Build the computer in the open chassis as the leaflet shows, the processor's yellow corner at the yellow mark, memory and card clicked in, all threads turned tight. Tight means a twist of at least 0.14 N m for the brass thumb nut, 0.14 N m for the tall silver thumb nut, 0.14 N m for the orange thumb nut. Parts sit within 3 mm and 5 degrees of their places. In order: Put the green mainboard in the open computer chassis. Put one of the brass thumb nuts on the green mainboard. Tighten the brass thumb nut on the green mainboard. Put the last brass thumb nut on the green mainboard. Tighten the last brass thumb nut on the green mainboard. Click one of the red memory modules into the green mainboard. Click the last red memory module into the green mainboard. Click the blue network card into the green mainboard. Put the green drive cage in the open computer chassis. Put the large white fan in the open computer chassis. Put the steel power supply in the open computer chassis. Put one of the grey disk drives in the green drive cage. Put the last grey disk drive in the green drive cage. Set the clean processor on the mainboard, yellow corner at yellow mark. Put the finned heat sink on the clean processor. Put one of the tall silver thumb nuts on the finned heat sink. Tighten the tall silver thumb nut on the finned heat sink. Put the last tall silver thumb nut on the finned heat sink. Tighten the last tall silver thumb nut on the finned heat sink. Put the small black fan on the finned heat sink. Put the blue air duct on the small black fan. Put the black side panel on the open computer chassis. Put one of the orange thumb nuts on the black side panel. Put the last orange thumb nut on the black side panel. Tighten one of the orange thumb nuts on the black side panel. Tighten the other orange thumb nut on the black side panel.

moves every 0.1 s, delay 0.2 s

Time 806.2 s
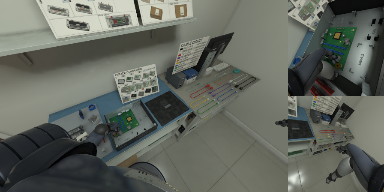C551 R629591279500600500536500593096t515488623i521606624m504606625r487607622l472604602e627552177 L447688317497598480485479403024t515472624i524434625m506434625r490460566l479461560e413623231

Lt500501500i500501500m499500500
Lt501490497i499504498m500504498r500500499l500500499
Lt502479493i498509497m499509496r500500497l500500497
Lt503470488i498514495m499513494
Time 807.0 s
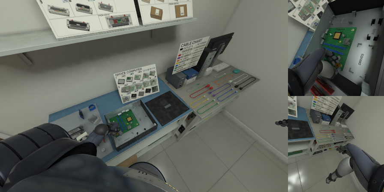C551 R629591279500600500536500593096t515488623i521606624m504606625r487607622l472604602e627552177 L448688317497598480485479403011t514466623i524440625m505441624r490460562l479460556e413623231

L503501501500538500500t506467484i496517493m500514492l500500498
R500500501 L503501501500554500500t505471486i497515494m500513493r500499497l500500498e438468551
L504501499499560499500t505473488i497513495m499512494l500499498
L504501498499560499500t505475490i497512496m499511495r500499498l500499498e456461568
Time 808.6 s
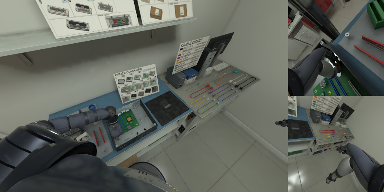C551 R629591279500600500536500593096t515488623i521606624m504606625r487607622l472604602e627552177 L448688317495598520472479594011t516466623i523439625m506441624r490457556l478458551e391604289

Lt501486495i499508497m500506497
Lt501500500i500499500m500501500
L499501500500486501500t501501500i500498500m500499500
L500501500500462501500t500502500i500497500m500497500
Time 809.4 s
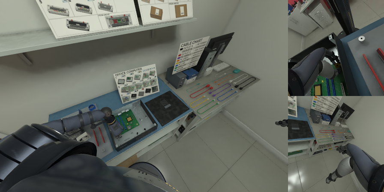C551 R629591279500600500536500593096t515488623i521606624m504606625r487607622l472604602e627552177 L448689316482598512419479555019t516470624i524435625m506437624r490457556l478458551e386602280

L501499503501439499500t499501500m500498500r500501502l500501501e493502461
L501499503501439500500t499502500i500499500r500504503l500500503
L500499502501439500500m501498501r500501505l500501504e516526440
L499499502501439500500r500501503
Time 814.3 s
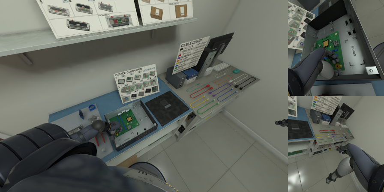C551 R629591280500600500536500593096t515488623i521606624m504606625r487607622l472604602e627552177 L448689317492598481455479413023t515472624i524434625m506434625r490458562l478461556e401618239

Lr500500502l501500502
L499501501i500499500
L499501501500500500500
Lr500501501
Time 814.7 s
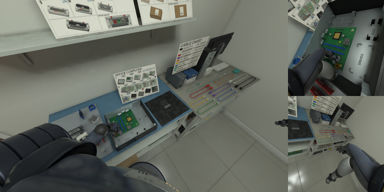C551 R629591280500600500536500593096t515488623i521606624m504606625r487607622l472604602e627552177 L447689317497598479485479403023t515472624i524434625m506434625r490458564l479461559e409622233

hold
hold
R500500499 L501500500t500498501i500505500m500504500r500501501
Lt500497501
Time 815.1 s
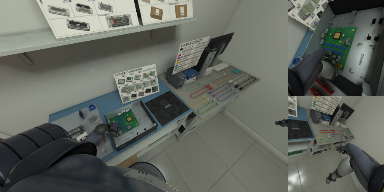C551 R629591280500600500536500593096t515488623i521606624m504606625r487607622l472604602e627552177 L448689317497598479485479403024t515472624i524433626m506434625r490459565l479461559e409622233

Lt500496500i500506500m500505500
R500500501 L500500500500504500500t500497500m500504500
L501500500501525500500t501490497i499504498m500503498r500500499
L502500500501548500500t502477492i498510496m499508496r500500497l500500498
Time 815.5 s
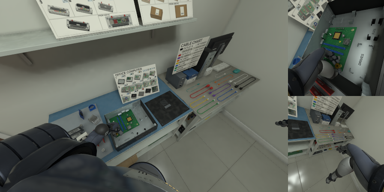C551 R629591279500600500536500593096t515488623i521606624m504606625r487607622l472604602e627552177 L448689317497598479484479404017t515470625i524439626m506439625r490460566l479461559e409622234

R499499500 L502500500500558500500t503468486i497514494m499512493e440459563
L502500500499560499500t503467485i498514495m499513494r500500497l501500497
L502499500499560499500t503466484i498514494m500513494r500500497e469461571
L501499499500560500500t502467484l501499498
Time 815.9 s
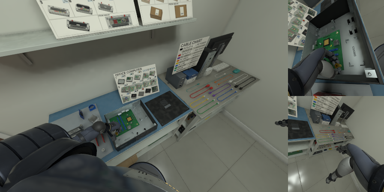C551 R629591279500600500536500593096t515488623i521606624m504606625r487607622l472604602e627552177 L449689317484598487426479436010t517467624i523442624m506442623r490460564l478461557e386606258

L501499499500560500500t501470486i497513495m500511495r500500497l500500498e499486546
L500499499499560499500t500473488i497510496m499509496l500500498
L500499499499560499500t499477491i497509497m499508497r500499497l500500498
R499500501 L499499499500560499500t498480492i498508497m500506497r500499497l500499498
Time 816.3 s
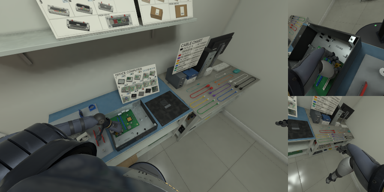C551 R629591279500600500536500593096t515488623i521606624m504606625r487607622l472604602e627552176 L448689316479598504404478517010t517466624i524442624m506442624r490460560l479460555e383599279

L499500499500560500500t497483493l500499498
L499500499499556500500t497484494i499508497m500506497r500499498
L500499500499536500500l500499499
Lt499480492i498509496m500509496r500499499l500499499
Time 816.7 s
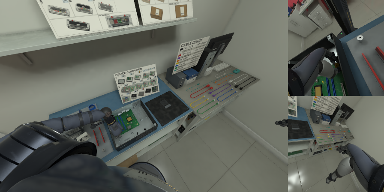C551 R629591279500600500536500593096t515488623i521606624m504606625r487607622l472604602e627552177 L448689316490598519452479585011t516466623i524441625m506440624r490459557l478459552e390602289

Lt500477491i498510496m500510496r500498499
Lt500475490i497511496m500511495
Lt500472488i497513495m500512494
Lm500513494
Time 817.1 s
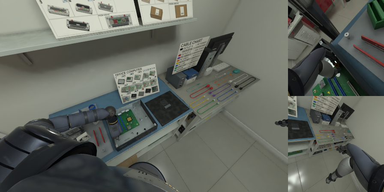C551 R629591280500600500536500593096t515488623i521606624m504606625r487607622l472604602e627552177 L448689317495598520471480594010t516466623i524441624m506440624r490458556l478458551e391602290

L502499499t500474488m499512494
Lt500475489i498513495m499511495
L502499499500501500500t499476490i498512496
R501500499 Lt499477491i498511496m500510496
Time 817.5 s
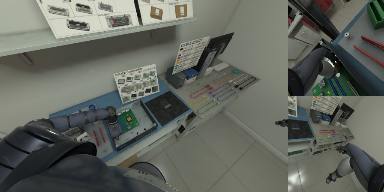C551 R629591279500600500536500593096t515488623i521606624m504606625r487607622l472604602e627552177 L448689316494598520471480594010t516466623i524441624m505441624r490457556l478458551e391602290

Lt499478491i498510496m500509496
Lt499479492
Lt499489496i499505498m500504498
Lt500499500i499500500m500501500
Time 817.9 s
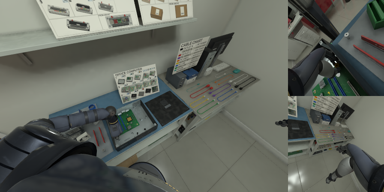C551 R629591279500600500536500593096t515488623i521606624m504606625r487607622l472604602e627552177 L448689316494598519472480594010t516466624i524442624m505441624r490457556l478458551e391603290

L503499499501487500500t500501500i500498500m500499500
L503499500501463500500t500502500i500497500m500497500
L503500501500446500500t499502499i500496500m500496500
L502500501500441500500t500502499m500497500e485493475
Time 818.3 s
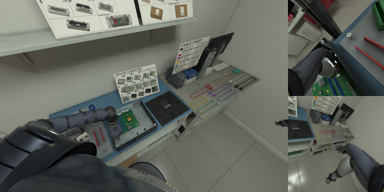C551 R629591279500600500536500593096t515488623i521606624m504606625r487607622l472604602e627552177 L448689316489598518449479584016t516470624i525439625m505439624r490457556l478458551e389602287

L501500501500440500500m500499500
L499500501500440500500
R500500500 L499500502501441500500e490499467
L500500501501442500500
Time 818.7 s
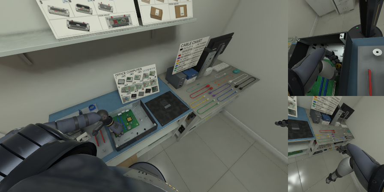C551 R629592279500600500536500593096t515488623i521606624m504606625r487607622l472604602e627552177 L448689317479598502403479513020t516472623i524436625m505437624r490457556l478458551e383599277

L500500501501442500500t500501501i500499501m500499501r500501502l500501501e509524444
L499500502501441500500m500498501r500503503l501503503
L498500501501440500500i500499500r500503503e544543427
L497500500500440501500r500502503l501501502
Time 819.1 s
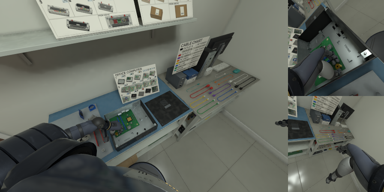C551 R629591279500600500536500593096t515488623i521606624m504606625r487607622l472604602e627552177 L449689317485598486427480434023t515473624i524435626m506436625r490458558l478460552e387608255

L497501499500451502500r500500502l500500501
L498501499500474502500i500499500m501499500r500500502l500500502
Lr500500502l500499504
L499501501r500500502
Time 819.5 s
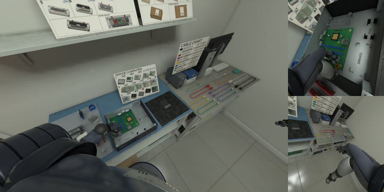C551 R629592280500600500536500593096t515488623i521606624m504606625r487607622l472604602e627552177 L448689317497598480484479403023t515473624i524435625m506435625r490460561l478461555e407621235

Lr500500502
Lt500495500i499504500m500504500r500500504l501501502
hold
Li500504500m500504500
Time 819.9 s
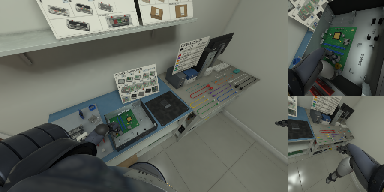C551 R629591279500600500536500593096t515488623i521606624m504606625r487607622l472604602e627552177 L448689317497598479485479403022t516472624i524435625m506435625r490460564l479460558e408621234

Li500501500m500501500
L500500501500511500500t501486496i499505499m500505498r500499499l500499499
L502500501500535500500t503472488i498512495m499512494r500500497l500500498
L502500500500553500500t505461480i497517492m499517491l500500497
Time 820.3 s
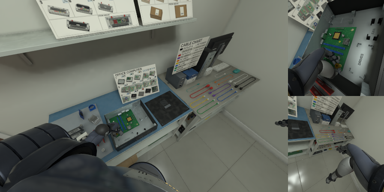C551 R629591279500600500536500593096t515488623i521606624m504606625r487607622l472604602e627552177 L448689317495598480479479405015t515469624i523439625m506438625r491460566l479461559e405620236

L502500501500559499500t504463481i498515493r500500497l501500497
R500500501 L502499500500560499500t503463481i498515494m499517492r500500497e461456573
L502499500499558499500m499515493l501499498
L502499499499557499500t501466483i497513495m500513494r499500497l500500498e493478553
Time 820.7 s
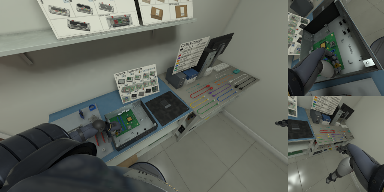C551 R629591279500600500536500593096t515488623i521606624m504606625r487607622l472604602e628552177 L449689316481598490415479452009t518466624i524442623m506441623r491460562l479461556e384604262

L501499499500557499500t500469485i497511496m501510495l500500498
L501499499500558499500t498474489i498509497m500509496r500499497l500500498
L500499499499559499500t497477491i498508497m499507497l500499498
R500500501 L500500499499560500500t496480492i498507497r500499498
